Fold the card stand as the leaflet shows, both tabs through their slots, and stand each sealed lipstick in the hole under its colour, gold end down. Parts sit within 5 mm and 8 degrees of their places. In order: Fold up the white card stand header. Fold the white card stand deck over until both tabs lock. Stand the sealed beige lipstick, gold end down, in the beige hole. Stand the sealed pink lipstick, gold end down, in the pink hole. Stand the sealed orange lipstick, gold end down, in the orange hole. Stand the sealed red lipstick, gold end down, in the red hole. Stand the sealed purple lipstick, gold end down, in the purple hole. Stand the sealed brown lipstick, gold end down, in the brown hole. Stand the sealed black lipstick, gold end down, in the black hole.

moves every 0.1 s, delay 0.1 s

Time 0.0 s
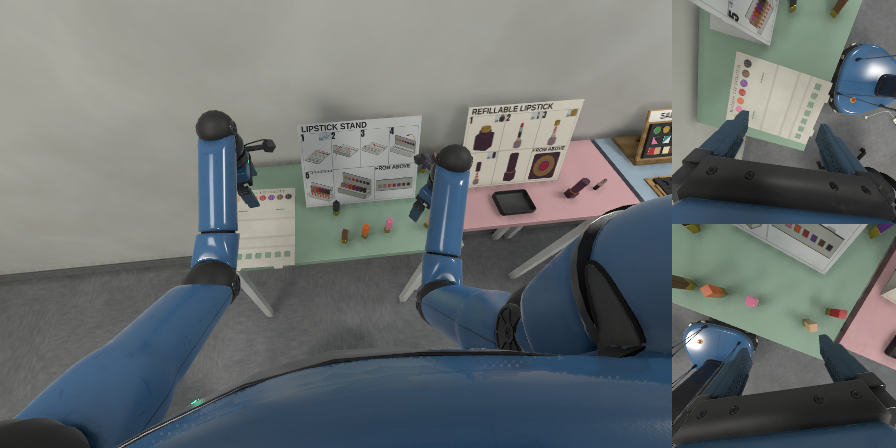C559 R570680373501599512575492566094e558649291 L444662374506599509520508402094e445631294

hold
R497499499501492499500 L503502499
R491499498502478497500 L509505498498499501500
R486499497504466494500 L520511496496498502500
R483498496505457493500 L532518494495498504500
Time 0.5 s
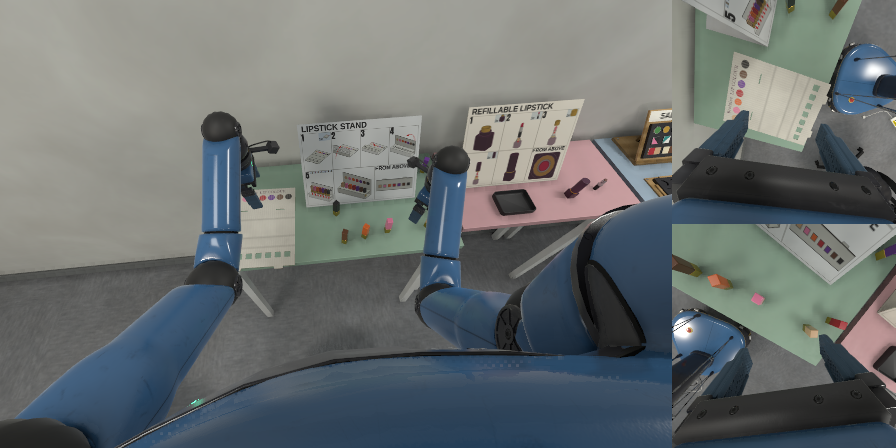C559 R567680372501599515558487581094e557650290 L447663374505600507521506402094e446631294

R480498496506453493500 L538522493494498505500
R480498496506452493500 L540522493494497504500
R480498495505452491500 L533517494495498503500
R480498495506452490500 L521511496497499502500
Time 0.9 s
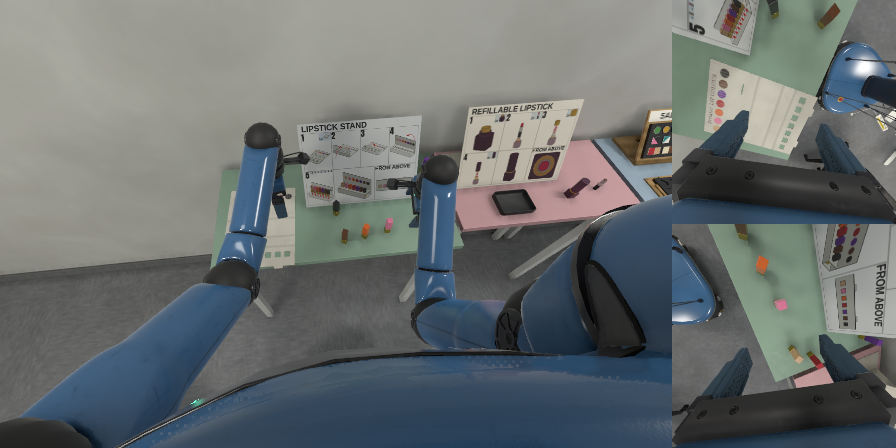C559 R559679371499597524489476596094e554652283 L464673371499600498524498403094e454631294

R479498496506453489500 L510506499498499501500
R479498496507453487500 L503502499
R479497496508453486500
R480498495507454486500 L500500499
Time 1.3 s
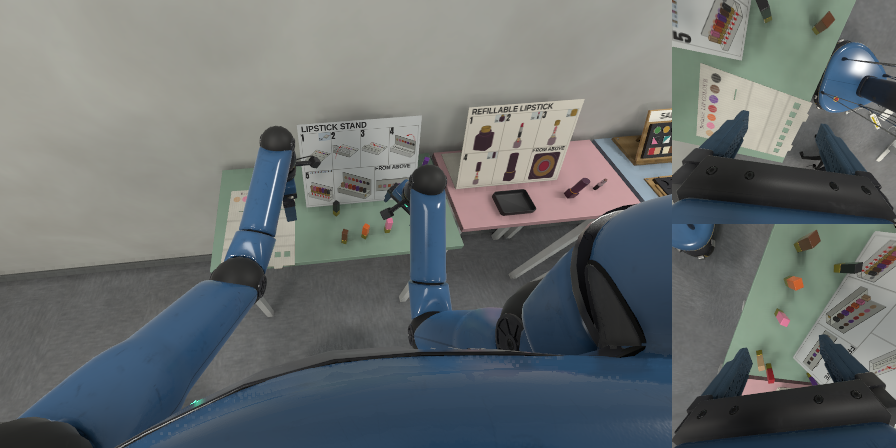C559 R550678368496595532424477560094e553653277 L468675370497600495525496403094e458630295

R481498496507454485500
R481498496508454484500
R481498496508455483500
R480498496508456481500
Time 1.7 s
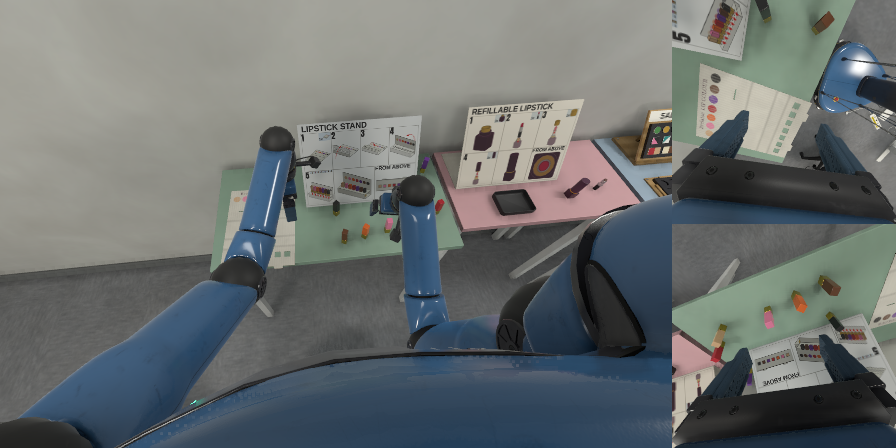C559 R541678367494592540400496493094e552654271 L468675370497600496525496403094e458630295

R480497496509455480500
R480497495509455481500
R480498495509456480500
R481498496510457478500
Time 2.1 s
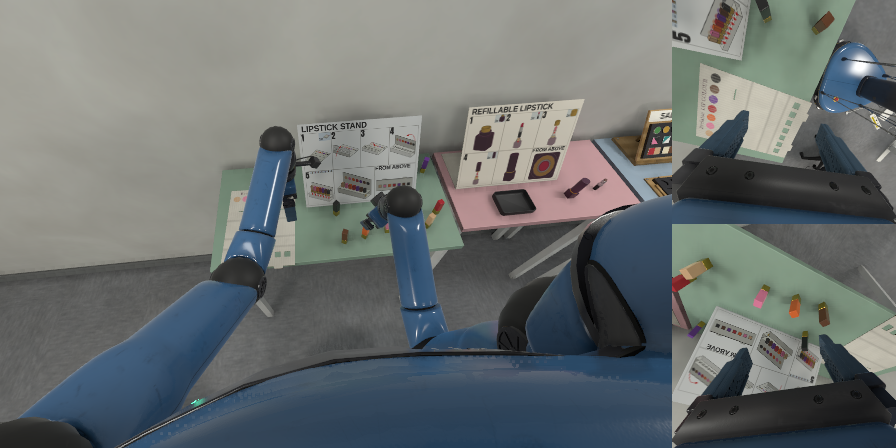C559 R532676365491588547431528434094e552655265 L468675370498600496525496403094e458630295

R481498496510458477500
R481497496510459476500
R481497496511459475500
R481498495511459475500
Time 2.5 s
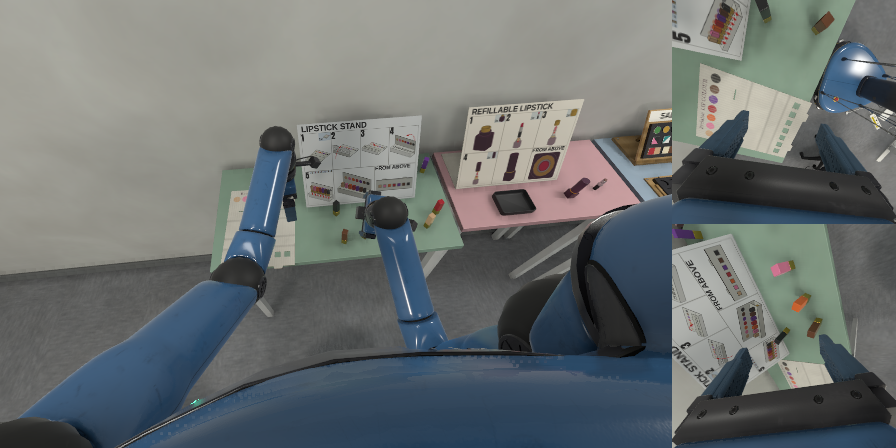C559 R523675363489583554498554416094e552655261 L468675370497600496525496403094e458630295

R481498495511459474500
R481497496511460473500
R481497496511461472500
R481497496511463471500
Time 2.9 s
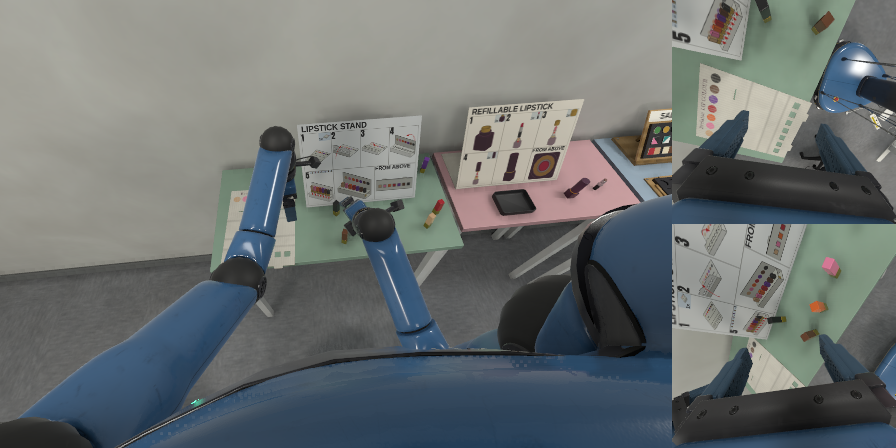C559 R515674361487578561566553447094e554655257 L468675370498600496525496403094e458630295

R482498496512463471500
R482498496512463471500
R483498496511466473500
R485498496509472477500
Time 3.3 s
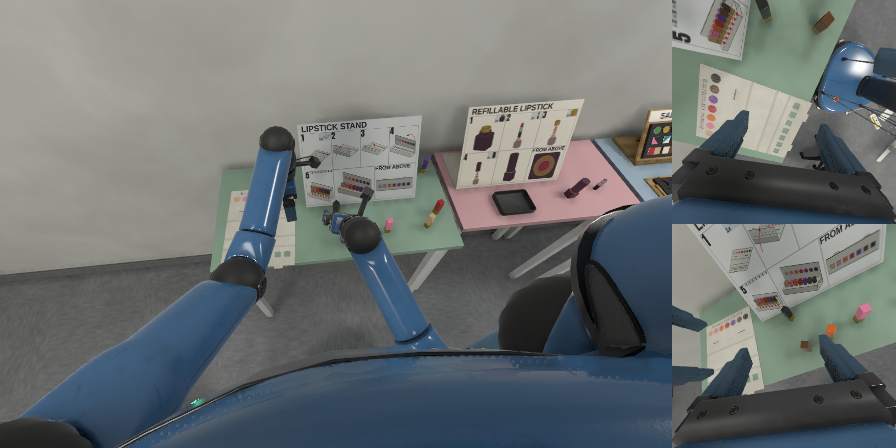C559 R507673359485573567598519502094e556655255 L468675370498600496525496403094e458630295

R491499498506482485500
R496499499503492495500
hold
hold
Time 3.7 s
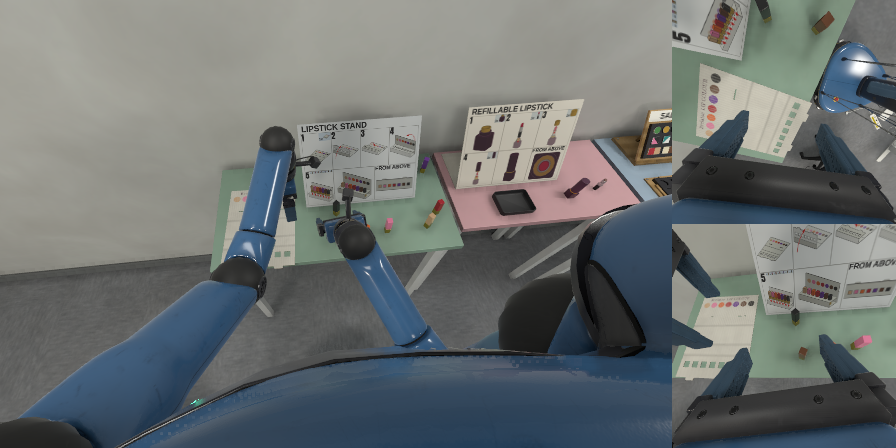C559 R503673358482570569597500525094e557655254 L468675370498600496525496403094e458630295

hold
B501502499
B504509497
B508518495
B512527493
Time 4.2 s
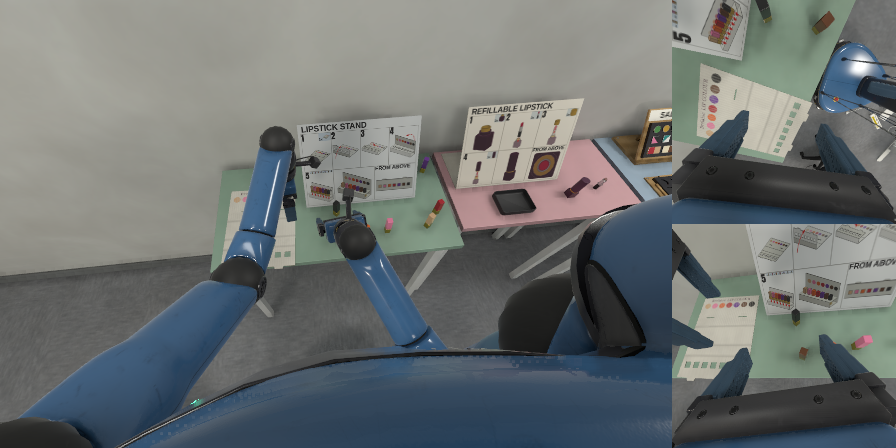C559 R503673358482570569597501525094e555655255 L467675371497600496525496403094e456630295

B516534491
B520541488
B523548487
B525553485
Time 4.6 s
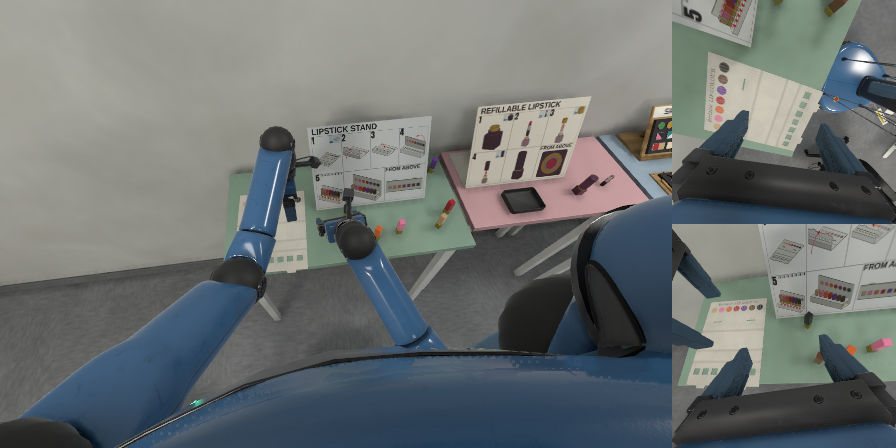C559 R503673358482570569597500525094e556655255 L468675371497600496525496403094e457630295

B527556484
B528558483
B529560483
B529560483
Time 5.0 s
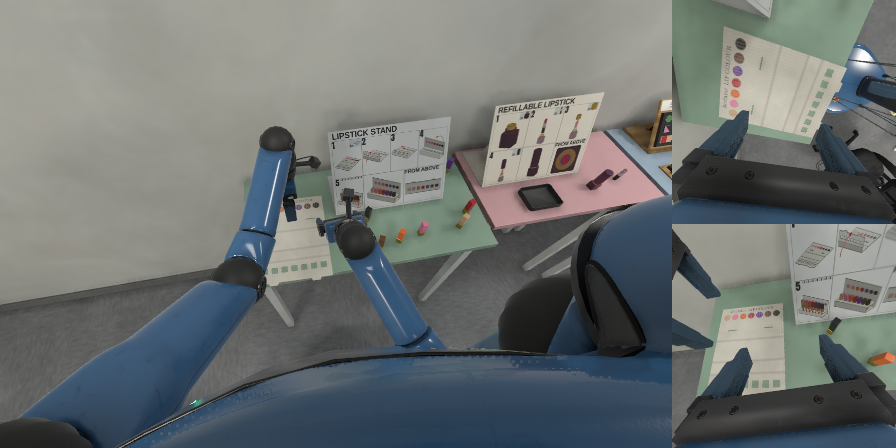C559 R503673358482570569597500525094e556655255 L468675371497600496525496403094e457630295

B528559483
B527556484
B525552485
B522547486
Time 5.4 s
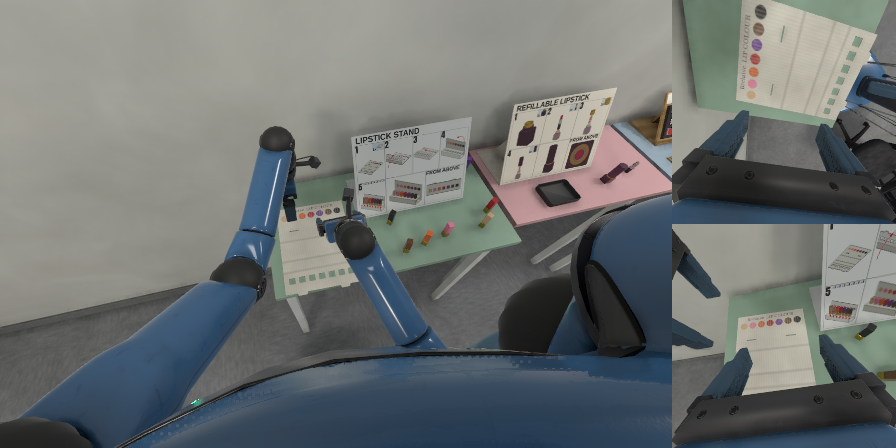C559 R504673358482570569597500525094e557655254 L468675370498600496525496403094e459630295

B519542488
R503499499500500500500 B516535490
B513527492
R502500500 B509518495
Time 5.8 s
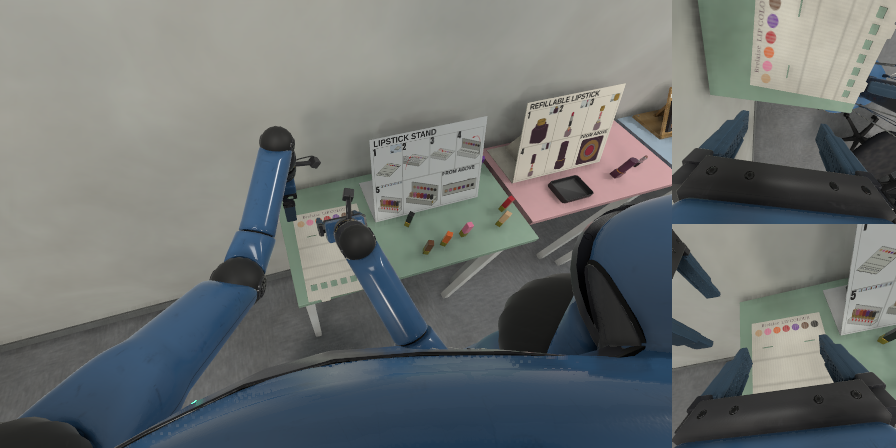C559 R504673358482571569597500525094e556655255 L468675370498600496525496403094e458630295

R503500500 B505510498
hold
hold
hold
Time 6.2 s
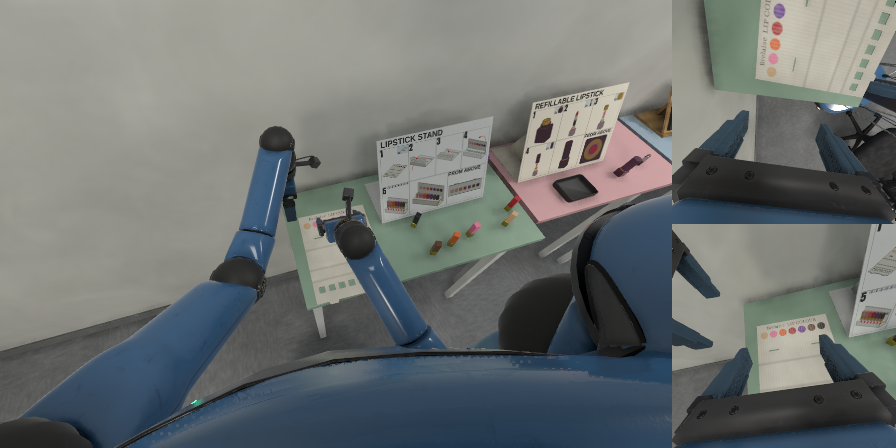C559 R504673358482571569597500525094e558655254 L468675370498600495525496403094e459630295

hold
hold
hold
R499502500 L499502500
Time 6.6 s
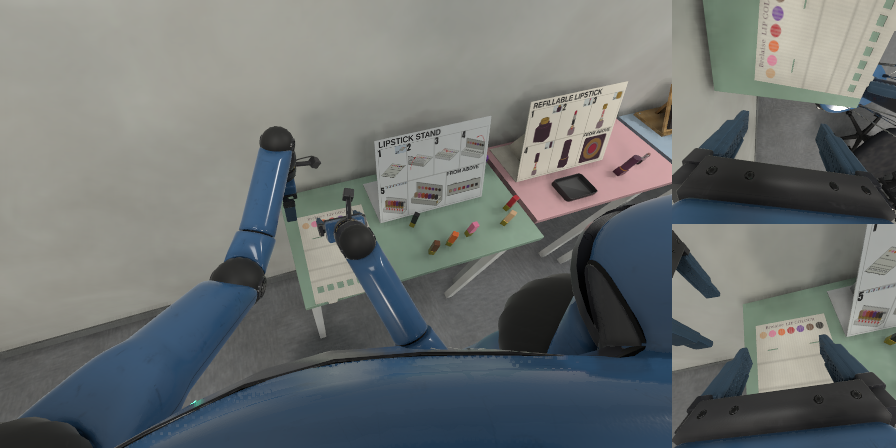C559 R503673358482570569597500525094e556655255 L468675371497600496525496403094e457630295

R501507500e500508500 L501507500e500508500
R502515499e500516500 L502515500e500516500
R501521500e500521500 L501521499e500521500
R500525500e501521499 L500525500e500521499
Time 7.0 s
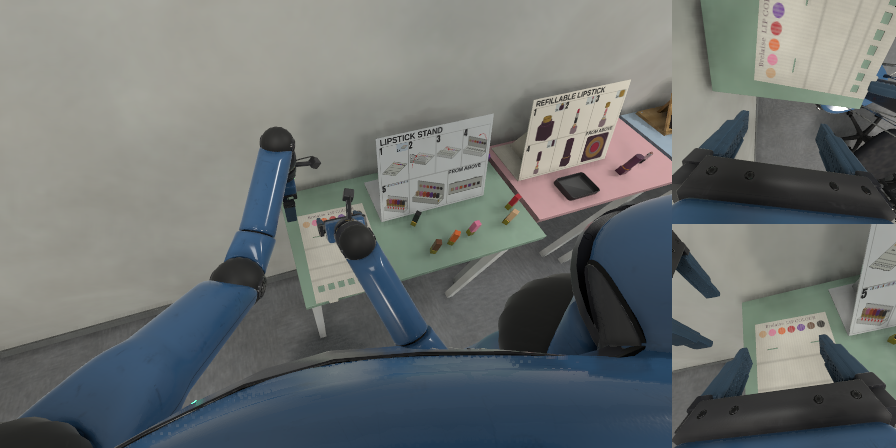C559 R503673358482571569597500525094e557655254 L468676371498600496525496403094e458630295

R499524500e501520499 L499525500e500521499
R499520500e500520500 L499520500e500520500
R500520500e500520500 L500519500e500520500
R500519499e500520500 L500519500e500520500
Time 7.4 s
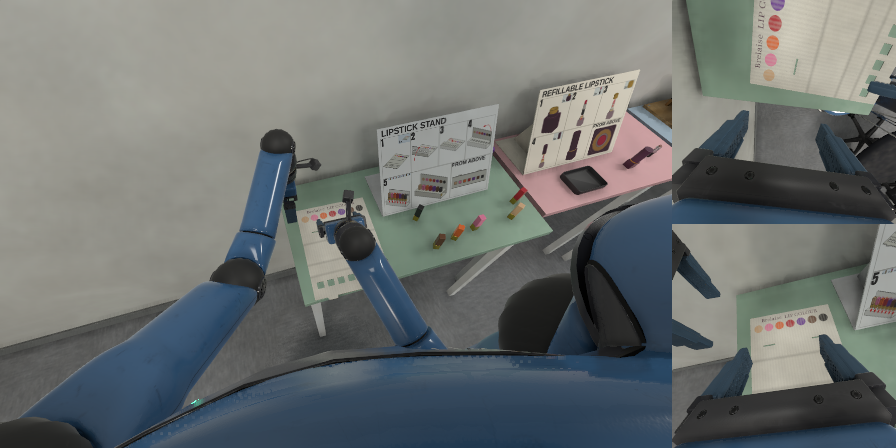C559 R503675358482571569597500525094e557655254 L468677370498600495525496403094e458630295

R500518499e500520500 L501518500e500520500
R500516500e499520501 L500516500e500520501
R500512500e499518502 L500511500e500517501
hold
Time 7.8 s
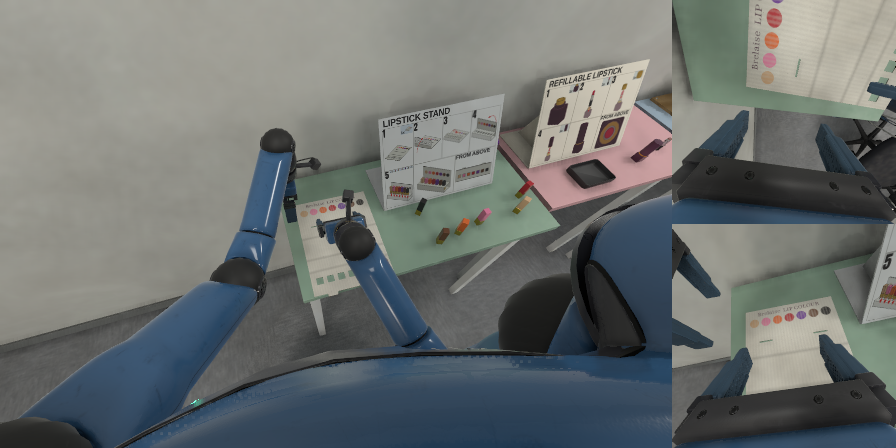C559 R503674358482570569597500525094e557655254 L468676370497600496525496403094e458630295

R500500500
hold
L500501499
hold
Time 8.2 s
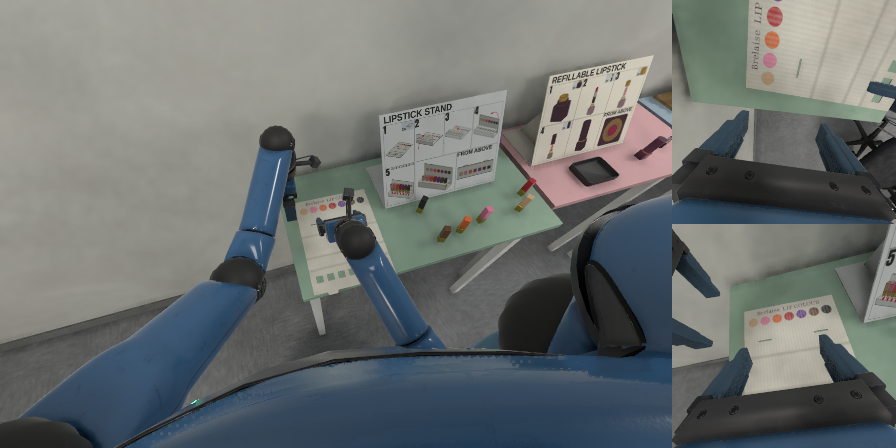C559 R503673358482570569597500525094e557655254 L468675371498600496525496403094e458630295

R500503500 L500503500
R499510500 L499511500
R499519500 L499522499
R499532500 L499536499
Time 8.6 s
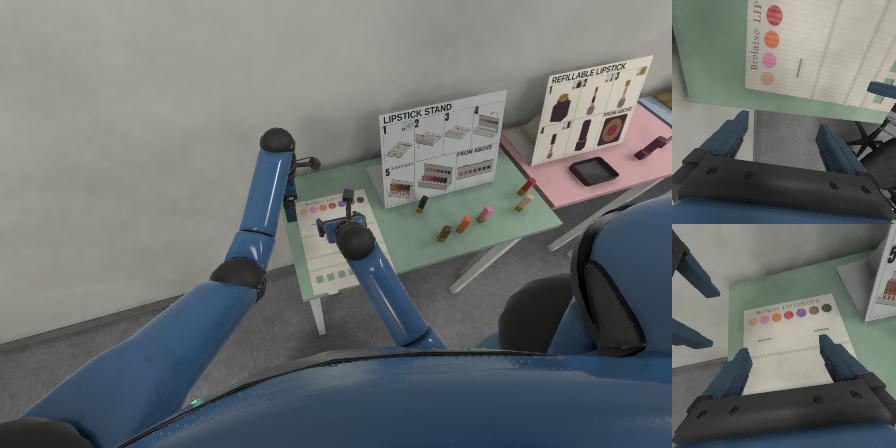C559 R503675358482571569597500525094e557655254 L468677370497600495525496403094e458630295

R498539500 L498542500
R499532499 L498534500
R499520499500499500500 L499521500
R499508500 L500509500
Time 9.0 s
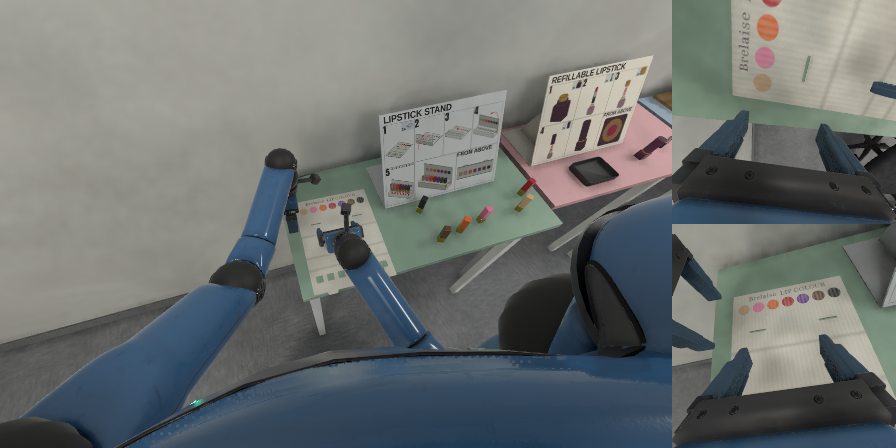C559 R503690358482571569597500525094e558655252 L467693370497600495525496403094e457631294

R500501500
hold
hold
L500500500
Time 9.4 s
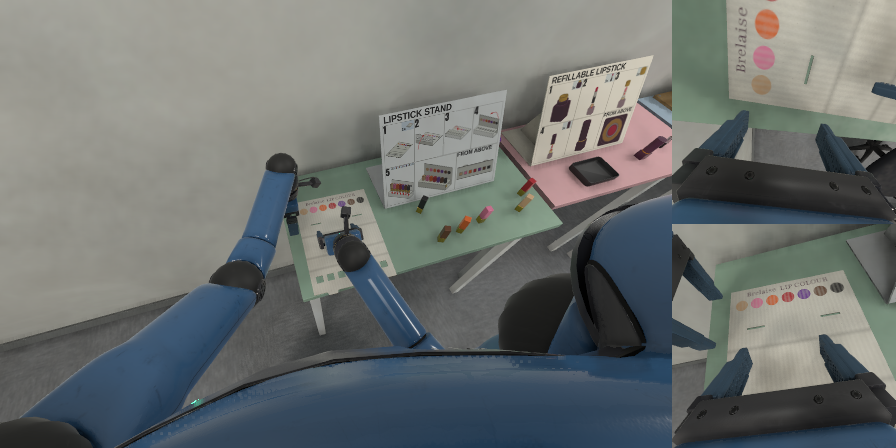C559 R502692359482571568597500526094e558655252 L467696370498600496525496403094e457631294

R500500500
R499505502 L500503500500499500500
R498513505 L501507499
R498518506 L501510499
R499519505 L500510500
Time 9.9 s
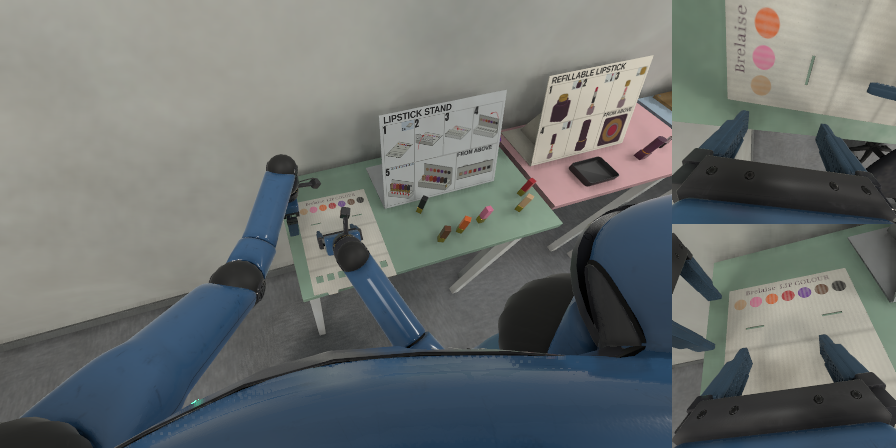C559 R502694360482571568597500526094e557655253 L467697370498600495526496403094e457631294

R500518502 L500509500
R500516500 L500507500
R501518499 L503505501
R503518498 L507503503
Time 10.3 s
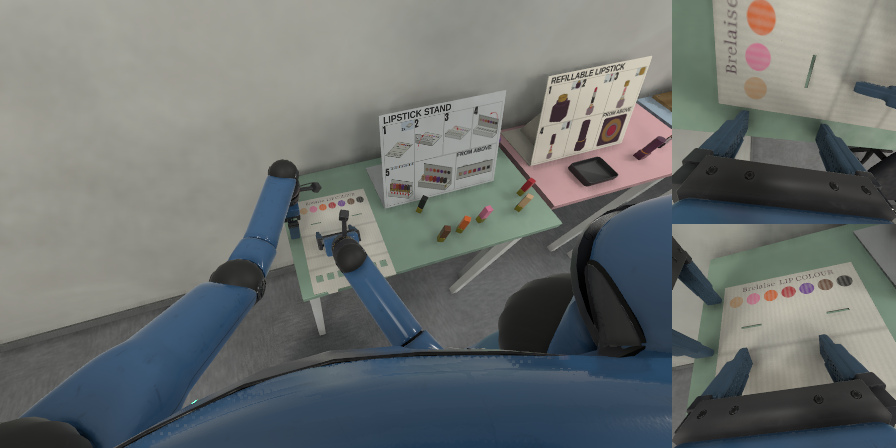C559 R501699362481569570597500526094e557655255 L467701371498600496526497403094e457630296

L508503504
L507503504
L506500504
L506495504
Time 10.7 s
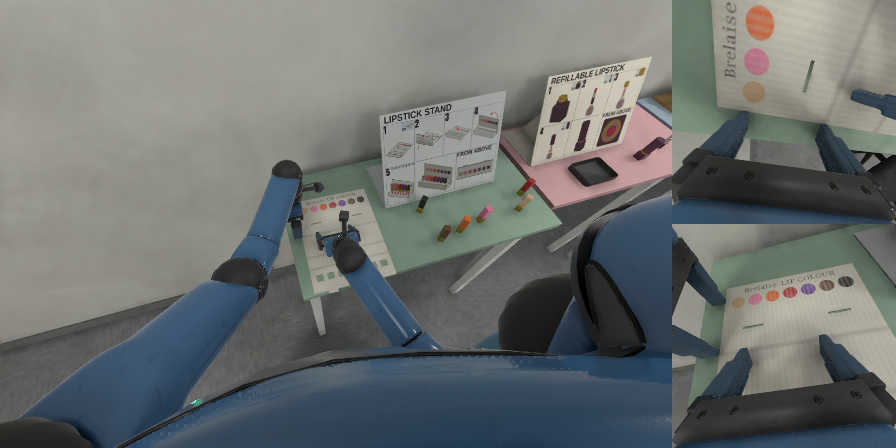C558 R501699363481568571597500526094e557655256 L469701371497600496527497404094e459630297

L506487503
L505480501
L506475498
L507472495
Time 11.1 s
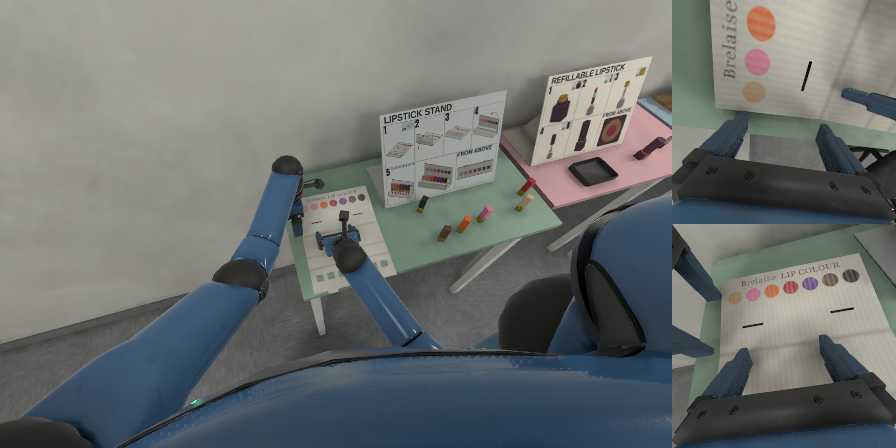C559 R501699363481568571597500526094e557655255 L470695370497600495527497404094e459631294

L508473491
L508475489
L505483493
L498495500
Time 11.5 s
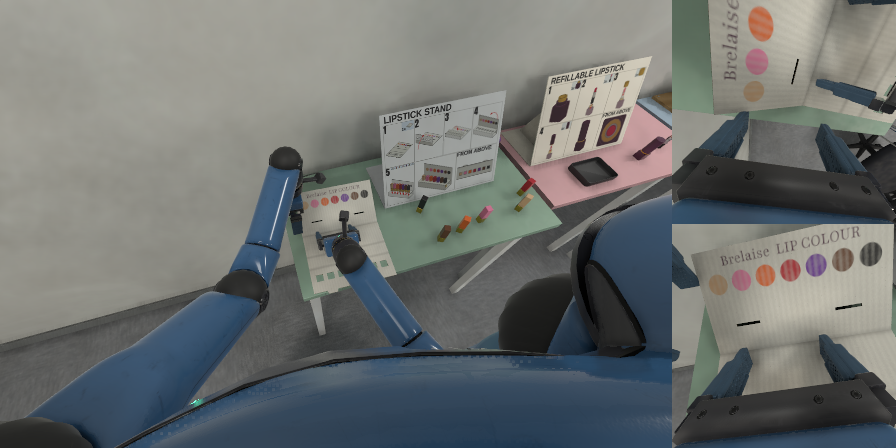C559 R501699363481568571597500526094e557655255 L471685366497600495527496404094e459634291

L493506506502501494500
L490515508503500488500
L490516508504500485500
L492513507504500485500
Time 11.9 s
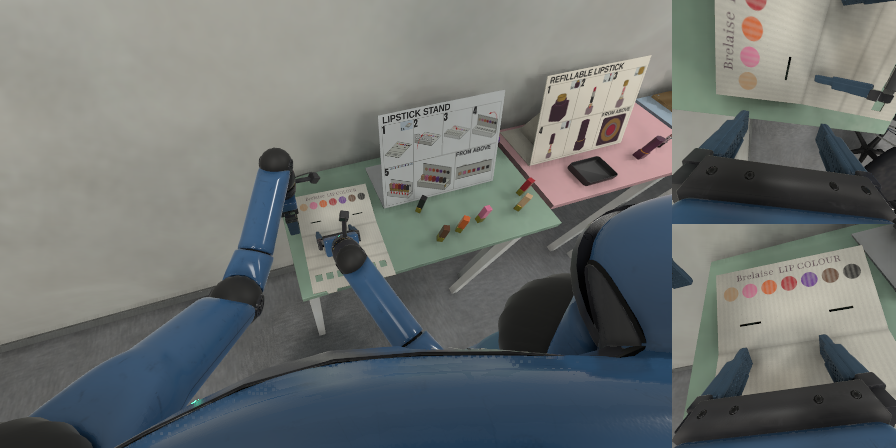C559 R501699363481568571597500526094e556655255 L468687366509600499526497404094e453637288

L495508505503500489500
hold
L501501503
hold
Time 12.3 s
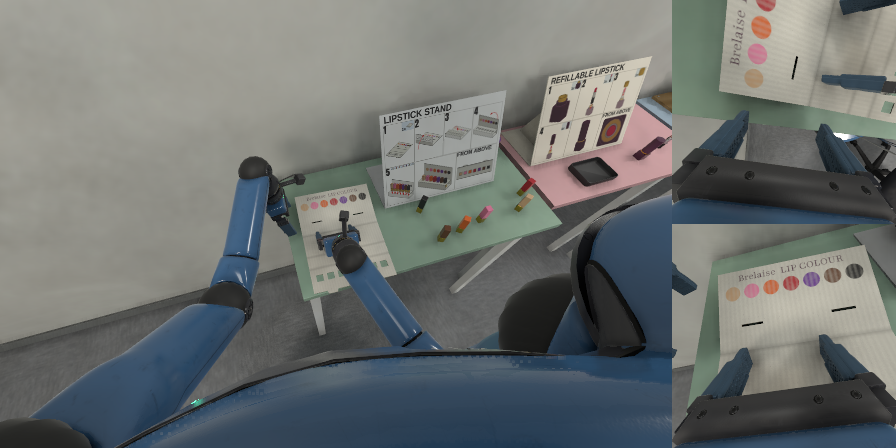C559 R501699363481568571597500526094e557655255 L467689368521598503526497403094e451638287

hold
hold
L500502503
L500503504
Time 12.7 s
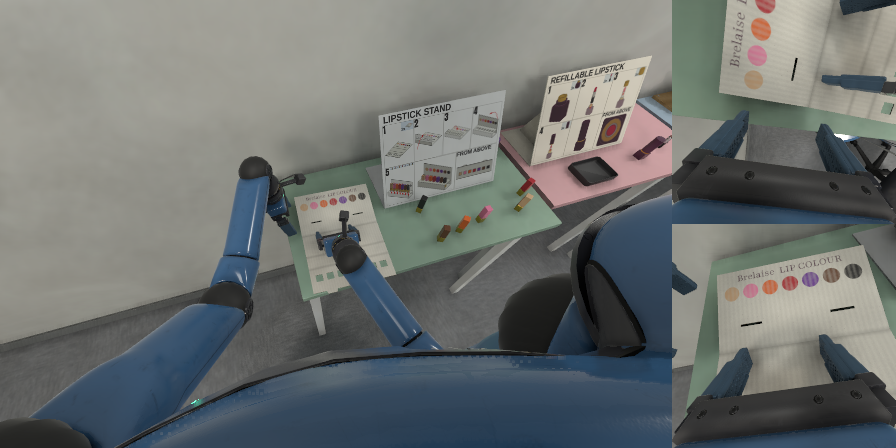C559 R501699363481568571597500526094e557655255 L467689368521598503526497403094e451638287

L500503504499500500500
hold
hold
hold
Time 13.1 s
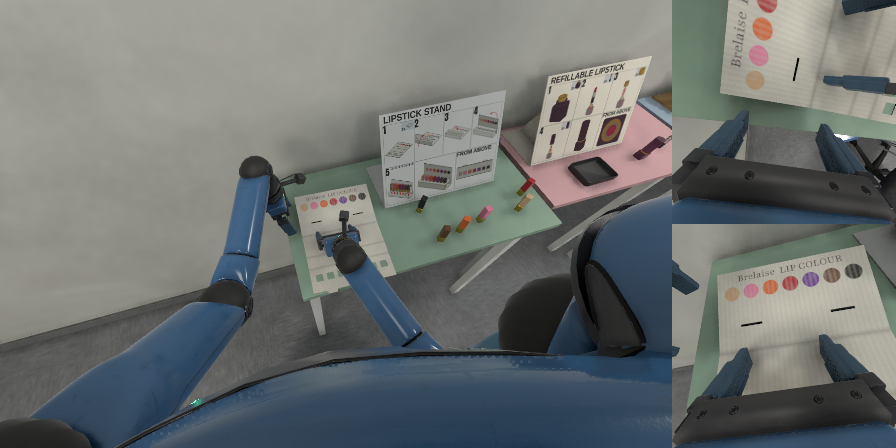C559 R501699363481568571597500526094e557655255 L467690368521598502526497403094e451638288

L500506505501500497500
L501511508503500493500
L502516512504500488500
L503520514505501484500
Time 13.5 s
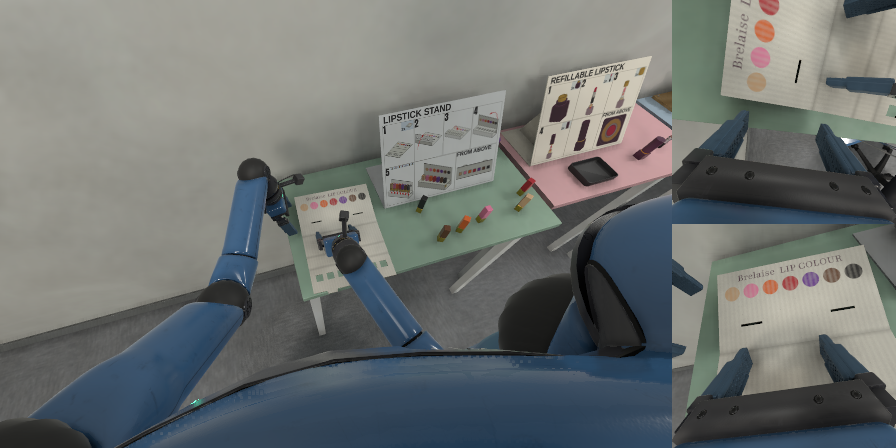C559 R501699363481568571597500526094e557655255 L467692369526596505526498403094e450638288

L502517513505501486500
L502512510504500490500
L506506507503500493500
L511501504503500493500
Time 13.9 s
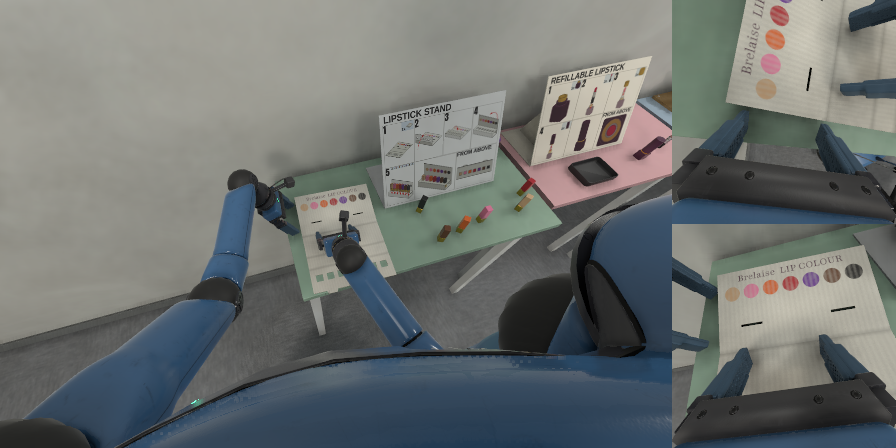C559 R501699362481568571597500526094e557655255 L468699374545589511524499403094e446637289

L511497499506501490500
L510494494510501486500
L511493488512502484500
L512493484512502483500
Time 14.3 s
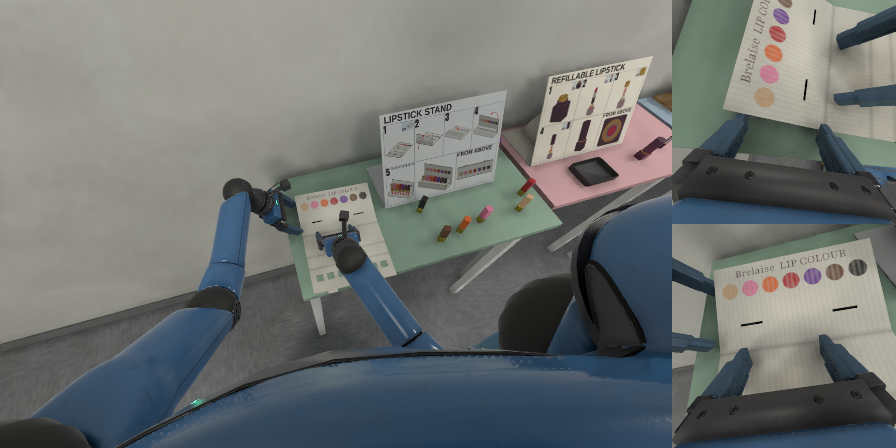C559 R501699362481568571597500526094e557655255 L472697373558579519525506403094e445641283

L513495479511503482500
L514498475509504481500
L514500475506504484500
L512501479505503487500
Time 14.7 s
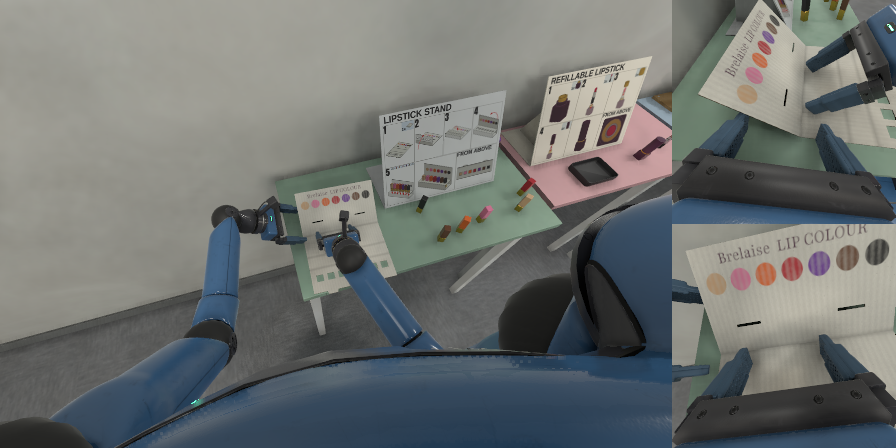C559 R501699363481568571597500526094e557655255 L476694364577557529525516404094e443648270

L509505485503502492500
L507510491501502496500
L504511496
R503517498 L503512498
